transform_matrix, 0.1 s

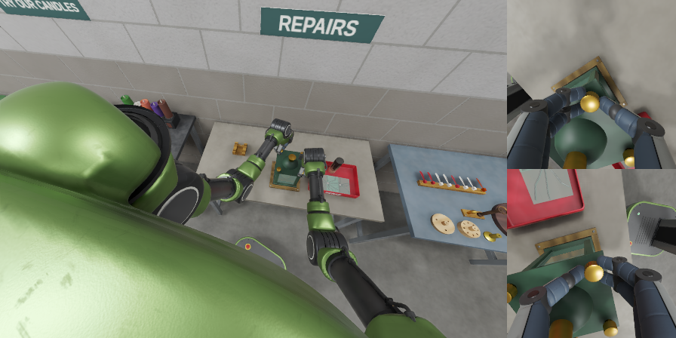R 593 48 202, -7 -2 -100, -97 -24 7, 14, tips 0 -16 144, 12 15 146, -12 16 146. L 657 210 201, -7 2 -100, 96 -25 -7, 15, tips 0 16 144, 12 -16 146, -12 -15 146. Base. Camera 89 37 1018, 40 26 -88, 54 -84 0
right matrix: 0.243 -0.967 -0.072 0.593 -0.970 -0.242 -0.019 0.048 0.001 0.074 -0.997 0.202; gripper: 0.014; thumb: 0.000 -0.016 0.144; index: 0.012 0.015 0.146; middle: -0.012 0.016 0.146
left matrix: 0.255 0.965 -0.067 0.657 0.967 -0.254 0.021 0.210 0.003 -0.070 -0.998 0.201; gripper: 0.015; thumb: 0.000 0.016 0.144; index: 0.012 -0.016 0.146; middle: -0.012 -0.015 0.146
base: 0.000 0.000 0.000

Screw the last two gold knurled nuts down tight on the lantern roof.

right matrix: 0.157 -0.985 -0.067 0.593 -0.988 -0.157 -0.009 0.048 -0.002 0.067 -0.998 0.202; gripper: 0.001; thumb: 0.000 -0.005 0.140; index: 0.012 0.007 0.144; middle: -0.012 0.005 0.141
left matrix: 0.379 0.923 -0.065 0.656 0.925 -0.378 0.029 0.210 0.002 -0.071 -0.997 0.200; gripper: 0.001; thumb: 0.000 0.007 0.141; index: 0.012 -0.006 0.142; middle: -0.012 -0.004 0.142
